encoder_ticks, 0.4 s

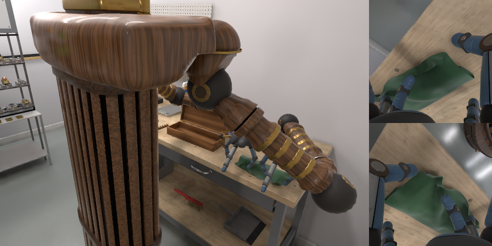R joints 71 57 -100 118 56 -97 -47, 550 -303 38, 0 0 -100, -7 100 0, 69, tips 0 -45 179, 138 0 164, 0 44 178, -140 0 163. L joints 16 58 -91 102 59 -96 -1, 537 -100 39, 0 1 -100, -8 100 1, 102, tips 0 61 181, 140 0 162, 0 -60 180, -140 0 163. Torso joints 464. Base. Camera -436 -684 724, 64 66 -40, 73 -69 3
2858,2698,915,3387,2689,941,1511,69,0,-45,179,138,0,164,0,44,178,-140,0,163,2234,2712,1013,3208,2715,959,2033,102,0,61,181,140,0,162,0,-60,180,-140,0,163,464,0,0,2048

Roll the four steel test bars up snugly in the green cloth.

2863,2716,945,3403,2720,919,1507,84,0,-52,179,145,0,158,0,52,178,-146,0,158,2231,2722,1032,3230,2730,934,2047,130,0,75,179,146,0,157,0,-75,179,-146,0,158,464,0,0,2048
